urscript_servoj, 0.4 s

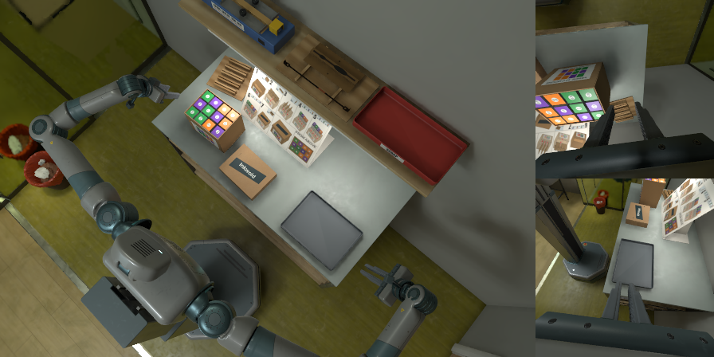R joints 89 78 -79 83 -56 96 -82, 524 -505 265, -2 57 -82, 100 4 0, 16. L joints 103 89 -96 115 79 -70 31, 556 552 239, 49 2 -87, -5 100 -1, 47. Torso joints 753. Base. Camera 278 -354 1723, 17 22 -96, 67 -74 -5
servoj([1.5560, 1.3557, -1.3874, 1.4522, -0.9822, 1.6730, -1.4351]) # right
rq_move(223) # right
servoj([1.8059, 1.5487, -1.6796, 2.0078, 1.3718, -1.2286, 0.5445]) # left
rq_move(162) # left
set_torso([0.753])
set_base([0.000, 0.000, 0.0000])

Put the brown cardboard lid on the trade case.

servoj([1.5520, 1.3564, -1.3892, 1.4391, -0.9813, 1.6760, -1.4484]) # right
servoj([1.8087, 1.5436, -1.6769, 2.0168, 1.3684, -1.2360, 0.5556]) # left
set_base([-0.003, 0.092, -0.0007])
